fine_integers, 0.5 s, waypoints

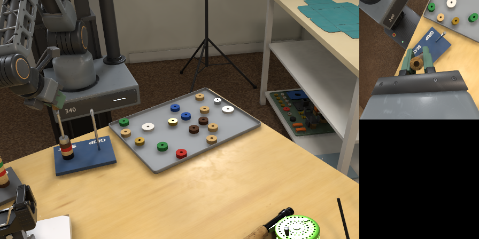R 409 -89 203, -47 44 -76, 68 73 0, 19. Base. Camera 1396 -92 729, -79 28 -55, 36 93 -4
40909,-8857,20293,-8989,-22977,-3341,1917,0,0,0

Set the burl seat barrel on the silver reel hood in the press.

40922,-8897,17156,-8990,-22975,-3339,1329,3,0,-1
